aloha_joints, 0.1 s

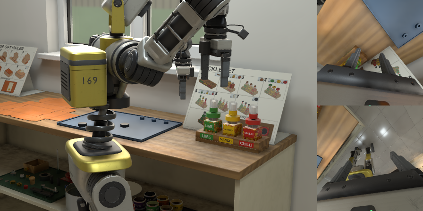R joints -18 130 47 131 -46 81 -119, 279 -197 1179, 0 0 -100, 0 -100 0, 110. L joints 78 66 -74 111 -93 95 23, 409 303 1024, 1 0 -100, 36 93 0, 54. Torso joints 476. Base. Camera -405 -1454 1427, 37 90 -23, 93 -37 1
[1.353, 1.153, -1.297, 1.931, -1.631, 1.665, 0.396, 0.49, -0.310, 2.274, 0.827, 2.286, -0.811, 1.411, -2.085, 1.00, 0.476, 0.000, 0.000, 0.000]

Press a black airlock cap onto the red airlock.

[1.272, 1.371, -1.303, 2.046, -1.635, 1.573, 0.301, 0.49, -0.310, 2.275, 0.827, 2.286, -0.811, 1.411, -2.084, 1.00, 0.476, 0.000, 0.000, 0.000]
